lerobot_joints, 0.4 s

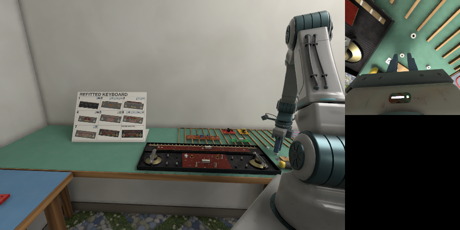R joints 56 35 -12 114 14 31 -78, 253 -420 32, 0 -1 -100, 2 -100 1, 25. Torso joints 494. Base. Camera 45 465 445, 71 -63 -30, -66 -75 1
{"j1.pos": 55.5, "j2.pos": 35.3, "j3.pos": -12.3, "j4.pos": 114.2, "j5.pos": 13.6, "j6.pos": 31.5, "j7.pos": -78.3, "grip.pos": 23, "t1.pos": 494.2, "forward.pos": 0.0, "left.pos": 0.0, "turn_left.pos": 0.0}

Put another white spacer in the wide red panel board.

{"j1.pos": 55.5, "j2.pos": 37.5, "j3.pos": -12.4, "j4.pos": 114.5, "j5.pos": 15.6, "j6.pos": 29.1, "j7.pos": -80.1, "grip.pos": 23, "t1.pos": 493.5, "forward.pos": -0.2, "left.pos": 0.0, "turn_left.pos": 0.0}
